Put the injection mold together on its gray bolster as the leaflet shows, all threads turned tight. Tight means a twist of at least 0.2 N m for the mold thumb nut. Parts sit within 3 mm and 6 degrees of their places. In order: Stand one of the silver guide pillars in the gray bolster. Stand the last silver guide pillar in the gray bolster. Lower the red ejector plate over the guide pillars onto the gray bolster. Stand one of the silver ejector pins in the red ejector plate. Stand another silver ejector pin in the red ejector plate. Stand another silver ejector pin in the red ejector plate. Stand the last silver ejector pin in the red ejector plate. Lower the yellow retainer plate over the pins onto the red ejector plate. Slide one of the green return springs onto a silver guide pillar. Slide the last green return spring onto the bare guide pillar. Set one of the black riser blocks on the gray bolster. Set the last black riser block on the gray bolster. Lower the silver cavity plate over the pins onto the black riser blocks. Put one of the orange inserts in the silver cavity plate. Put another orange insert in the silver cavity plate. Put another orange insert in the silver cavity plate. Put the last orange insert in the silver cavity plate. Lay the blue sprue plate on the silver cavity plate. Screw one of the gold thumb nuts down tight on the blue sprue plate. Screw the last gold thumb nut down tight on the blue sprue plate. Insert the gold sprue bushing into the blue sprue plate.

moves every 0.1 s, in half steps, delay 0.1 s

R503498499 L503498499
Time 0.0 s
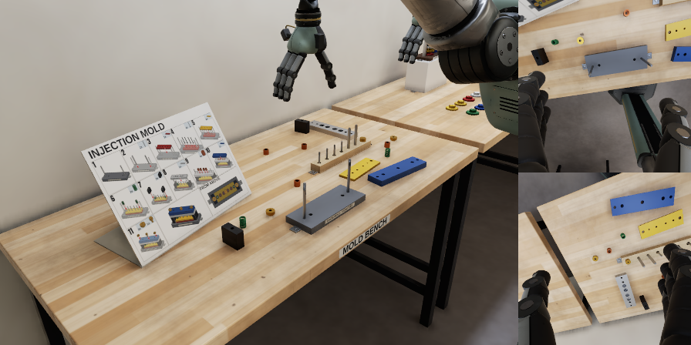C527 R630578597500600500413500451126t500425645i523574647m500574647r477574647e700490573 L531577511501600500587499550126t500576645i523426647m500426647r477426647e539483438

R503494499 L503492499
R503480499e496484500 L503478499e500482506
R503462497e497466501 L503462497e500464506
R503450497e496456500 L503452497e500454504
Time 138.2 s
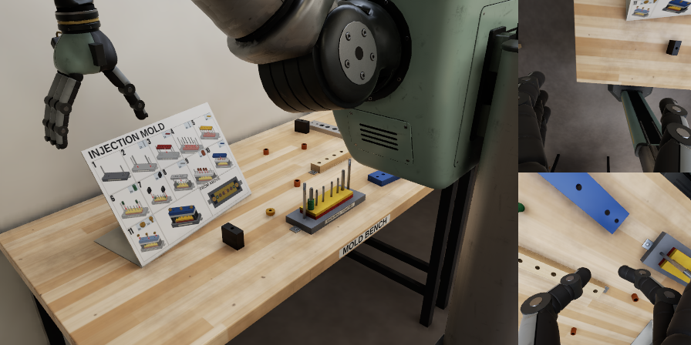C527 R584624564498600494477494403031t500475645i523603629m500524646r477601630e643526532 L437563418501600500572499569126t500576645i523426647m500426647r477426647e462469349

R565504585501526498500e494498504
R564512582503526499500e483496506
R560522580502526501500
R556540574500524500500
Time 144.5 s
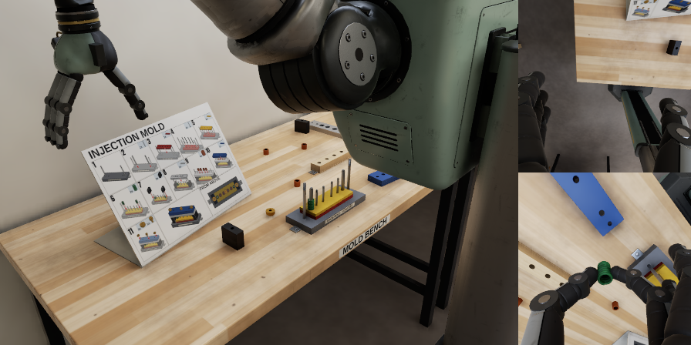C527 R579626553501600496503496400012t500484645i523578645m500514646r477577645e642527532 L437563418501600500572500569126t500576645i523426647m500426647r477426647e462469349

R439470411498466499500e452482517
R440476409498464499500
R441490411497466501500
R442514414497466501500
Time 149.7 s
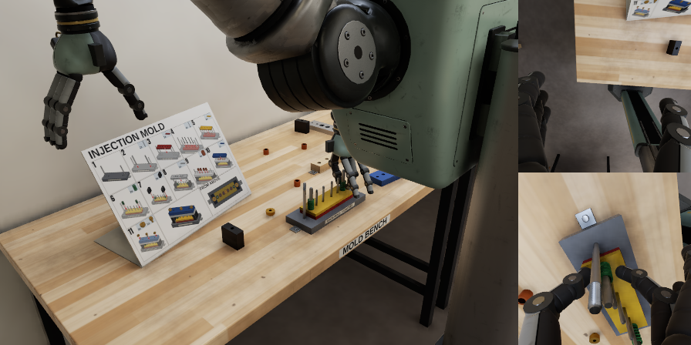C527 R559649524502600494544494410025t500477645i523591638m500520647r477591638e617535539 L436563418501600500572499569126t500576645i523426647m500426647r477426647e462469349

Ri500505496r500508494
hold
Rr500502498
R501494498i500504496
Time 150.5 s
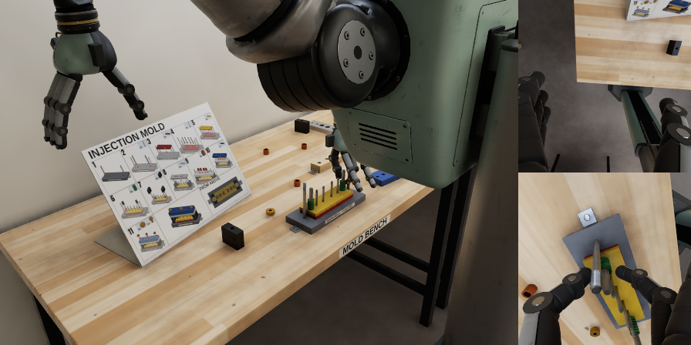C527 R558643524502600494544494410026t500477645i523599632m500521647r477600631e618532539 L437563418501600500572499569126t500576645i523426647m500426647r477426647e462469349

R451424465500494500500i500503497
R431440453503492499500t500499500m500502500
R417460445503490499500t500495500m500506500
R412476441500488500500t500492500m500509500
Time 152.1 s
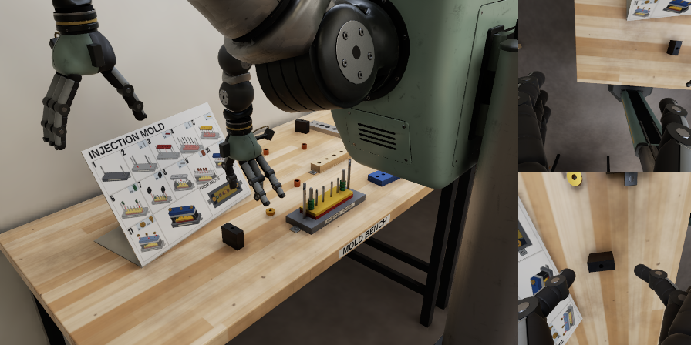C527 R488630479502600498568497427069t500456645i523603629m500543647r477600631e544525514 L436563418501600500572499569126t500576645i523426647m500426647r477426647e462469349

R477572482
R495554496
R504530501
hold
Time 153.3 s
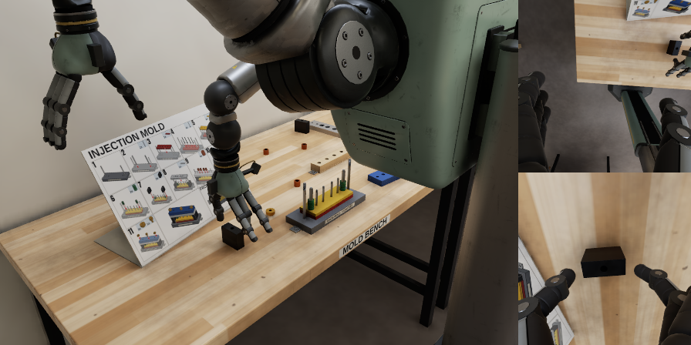C527 R482649475501600499571498429069t500456645i523603629m500543647r477600631e537538506 L436563418501600500572499569126t500576645i523426647m500426647r477426647e462469349

R502516501
R502508501
hold
hold
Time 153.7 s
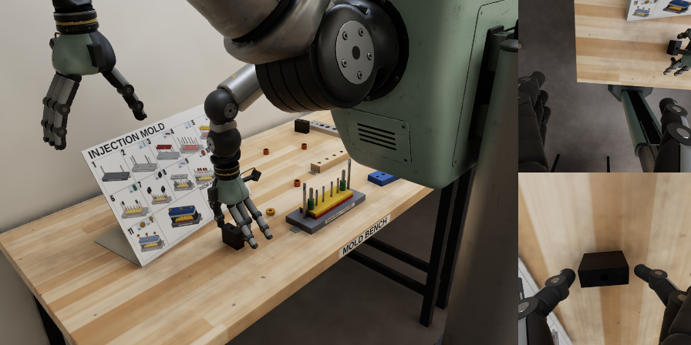C527 R482653475502600499570498429069t500456645i523603629m500543647r477600631e536541504 L436563418501600500572499569126t500576645i523426647m500426647r477426647e462469349

R504498500t500502500m500498500r500502498
Rt500505500m500495500
hold
Rt500505500m500495500
Rt500505500m500495500
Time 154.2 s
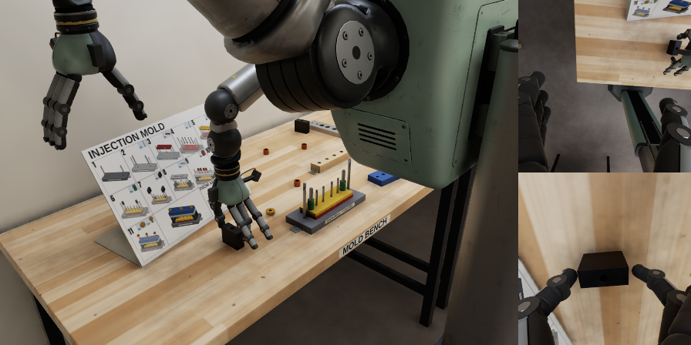C527 R482654475501600499571498429063t500459645i523603629m500539647r477600632e536541505 L436563418501600500572499569126t500576645i523426647m500426647r477426647e462469349

Rt500505500m500495500
Rt500505500m500495500
Rt500499500m500495500
Rt500503499m500495499
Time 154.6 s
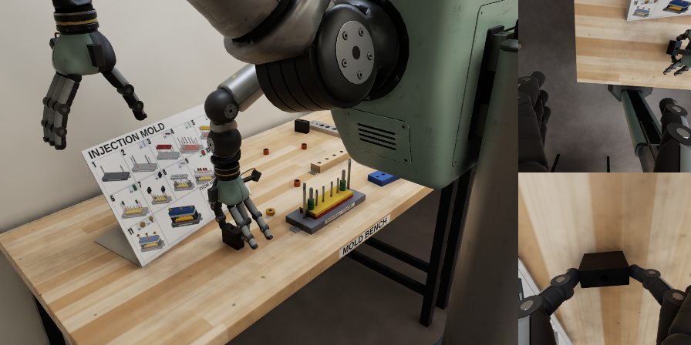C527 R482654475501600499571498429054t500463645i523603629m500534647r477600632e536541505 L436563418501600500572499569126t500576645i523426647m500426647r477426647e462469349

Rt500510498i500495504m500486497r500500499
Rt500517497i500494505m500477494r500497502
Rt500518496i500494505m500476493r500495504
Rt500518496i500494505m500474493r500495504
Ri500494505r500497502
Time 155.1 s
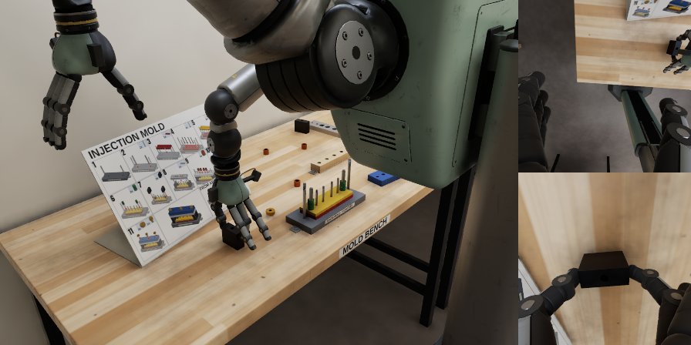C527 R482654475501600499570498429050t500465645i523597634m500533647r477593637e536541505 L436563418501600500572499569126t500576645i523426647m500426647r477426647e462469349

Ri500493505r500498502
Ri500493504r500498501
Ri500493504r500498501
Ri500493504
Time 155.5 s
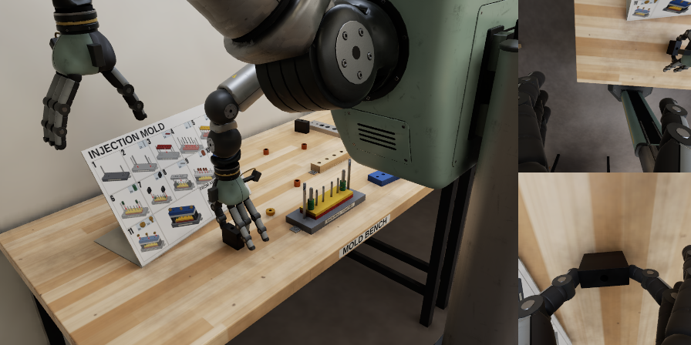C527 R482654475501600499571498429050t500465645i523588640m500532647r477588640e536541505 L436563418501600500572499569126t500576645i523426647m500426647r477426647e462469349

Ri500493504
Ri500493503
R504498500
Ri500496502
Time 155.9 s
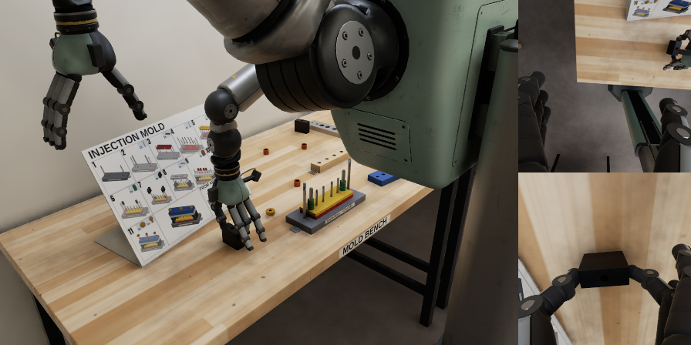C527 R482654475501600499571498429050t500465645i523579644m500532647r477584643e536541505 L436563418501600500572499569126t500576645i523426647m500426647r477426647e462469349

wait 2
R507472503
R517444507
R535424514
R556418521
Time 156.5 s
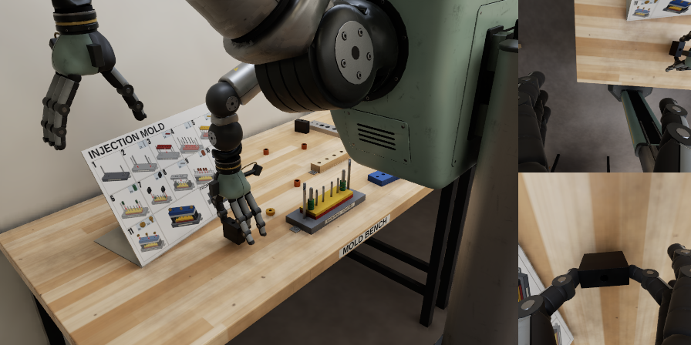C527 R484648476501600499570498429050t500465645i523577645m500532647r477584643e538537507 L436563418501600500572499569126t500576645i523426647m500426647r477426647e462469349

R569418528
R574424530500502500500
R578430531
R580432532
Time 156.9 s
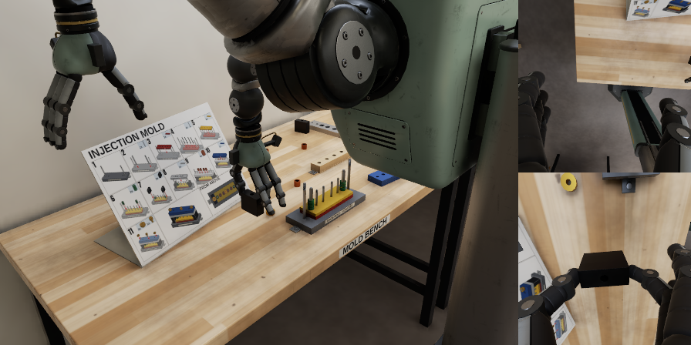C527 R497631481501600499570499429050t500465645i523577645m500532647r477584643e550526520 L436563418501600500572499569126t500576645i523426647m500426647r477426647e462469349

R581436535499502497500e572456542
R585442536e576438535
R589456536e579446530
R586474533e580472530
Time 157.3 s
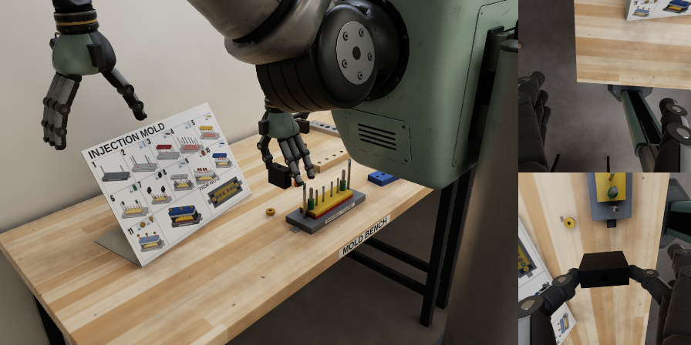C527 R514617488501600499569498428050t500465645i523577645m500532647r477584643e567514529 L436563418501600500572499569126t500576645i523426647m500426647r477426647e462469349

R556508521e547504521
R522534509e508520507
R504528501
hold
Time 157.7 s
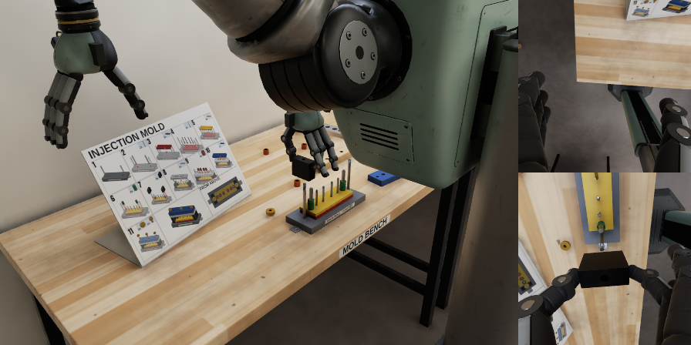C527 R527618493501600498569498428050t500465645i523577645m500532647r477584643e578513534 L437562418501600500572500569126t500576645i523426647m500426647r477426647e462469349

R501498498500502500500
hold
R506498500
R508502507499500502500
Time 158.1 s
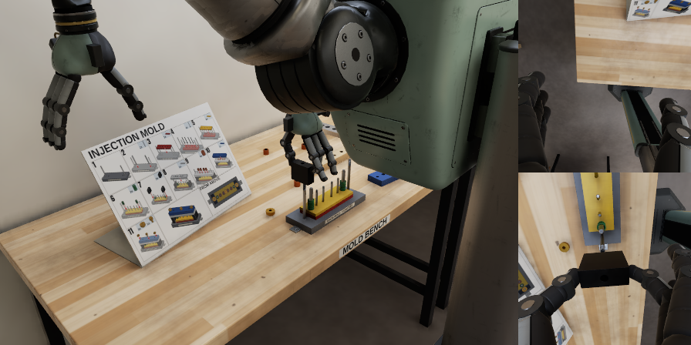C527 R527619493502600498569497427050t500465645i523577645m500532647r477584643e577514534 L436563418501600500572499569126t500576645i523426647m500426647r477426647e462469349

R512508513
R509508510497500501500
R503506503
R503508499
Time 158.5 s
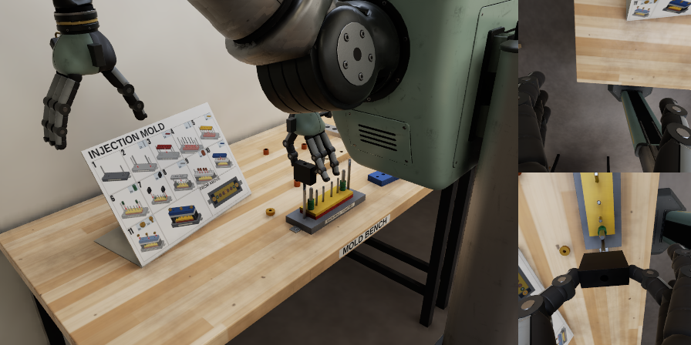C527 R528621495501600497569497427050t500465645i523577645m500532647r477584643e580515535 L436563418501600500572499569126t500576645i523426647m500426647r477426647e462469349

R503508497
hold
hold
hold
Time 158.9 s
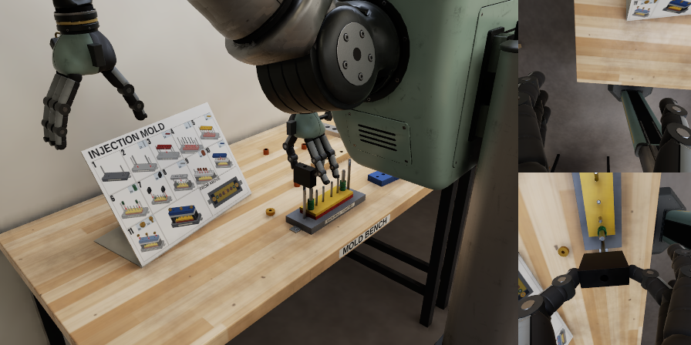C527 R528623495501600497569497427050t500465645i523577645m500532647r477584643e580516535 L436563418501600500572499569126t500576645i523426647m500426647r477426647e462469349

R503516499
R503536499
R502542501
R502540501
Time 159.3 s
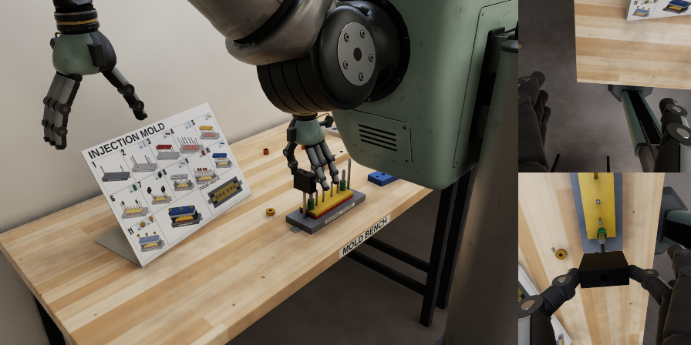C527 R528628495501600497569497427050t500465645i523577645m500533647r477584643e579519535 L436563418501600500572499569126t500576645i523426647m500426647r477426647e462469349

R503544499
R503542499
R503540499
R501540498e490524498
